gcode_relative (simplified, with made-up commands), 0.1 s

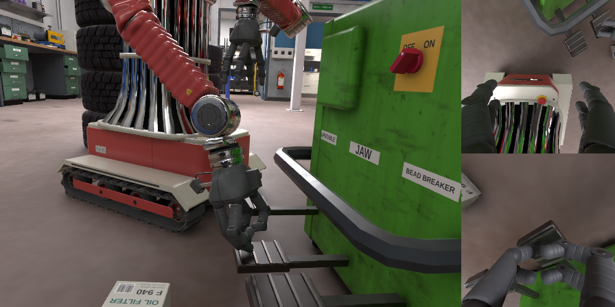R 504 -364 112, 33 -3 -95, 0 100 -3, 0, tips 1 6 143, 18 11 108, -18 11 108, -18 -11 108. L 321 -52 402, 0 0 -100, 0 -100 0, 126, tips 18 74 147, 18 -74 147, -18 -74 147, -18 74 147. Camera 712 -806 393, -48 85 -22, 87 50 4

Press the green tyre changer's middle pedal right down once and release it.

T1 G91 G1 X-0.3 Y0.2 Z-1.2
